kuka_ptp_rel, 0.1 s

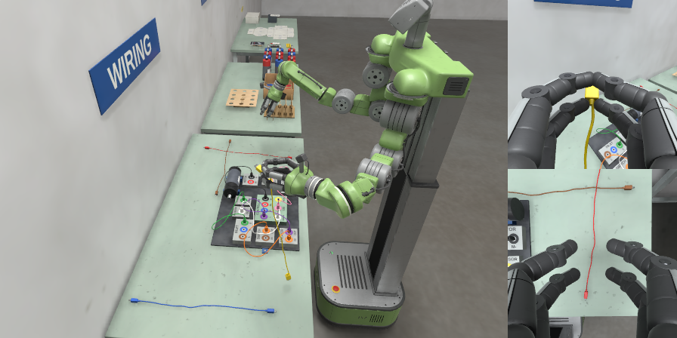R joints 20 -17 95 40 47 -116 111, 566 -336 1070, 41 0 -91, 0 -100 0, 30, tips 18 -23 147, 18 23 146, -18 23 147, -18 -23 147. L joints 61 19 71 27 132 -123 70, 524 496 1314, 80 -59 -9, -60 -80 0, 0, tips 18 5 141, 18 -4 142, -18 -11 147, -18 10 147. Torso joints 764. Base. Camera 498 1335 1925, 6 -80 -59, -100 -8 0

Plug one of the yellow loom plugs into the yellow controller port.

R: GRIP(30.0)
L: SET_thumb({thumb_x 0.0, thumb_y 6.1, thumb_z 4.0})
L: SET_index({index_x 0.0, index_y -8.1, index_z 6.6})
L: SET_middle({middle_x 0.0, middle_y -8.0, middle_z 7.5})
L: SET_ring({ring_x 0.0, ring_y 8.0, ring_z 7.5})
SET_base({forward -15.1, left -0.1, turn_left 0.00})
